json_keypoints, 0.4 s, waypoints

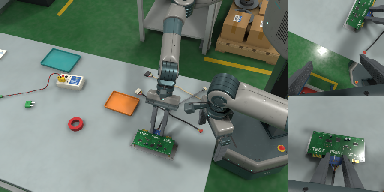R 731 236 45, 31 48 -82, 83 -55 0, 31. L 596 411 223, 0 0 -100, 0 -100 0, 128. Camera 873 808 1056, -10 -60 -79, -97 23 -5
{"right": {"points": [693.3, 179.0, 143.3, 709.5, 250.2, 44.7, 752.1, 221.9, 44.5]}, "left": {"points": [596.0, 410.8, 343.4, 595.7, 336.5, 223.5, 595.8, 484.5, 223.2]}}

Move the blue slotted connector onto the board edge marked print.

{"right": {"points": [694.4, 179.5, 143.4, 704.6, 254.4, 44.8, 758.9, 218.3, 44.5]}, "left": {"points": [595.7, 410.5, 343.6, 595.6, 336.4, 223.6, 595.6, 484.4, 223.5]}}
